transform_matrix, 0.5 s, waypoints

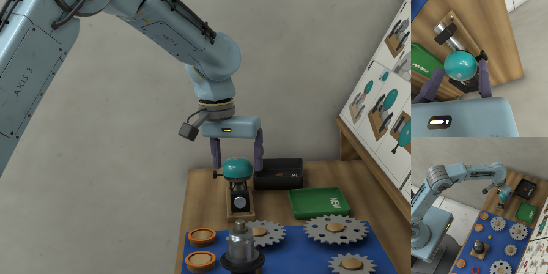R 435 392 86, -1 0 -100, -93 36 0, 69. Camera 440 -597 440, -3 96 -29, 100 0 -8
matrix: -0.357 -0.934 -0.005 0.435 -0.934 0.357 0.000 0.392 0.002 0.005 -1.000 0.086; gripper: 0.069

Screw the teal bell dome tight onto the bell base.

matrix: 0.653 -0.758 -0.003 0.441 -0.758 -0.653 0.000 0.359 -0.002 0.002 -1.000 0.086
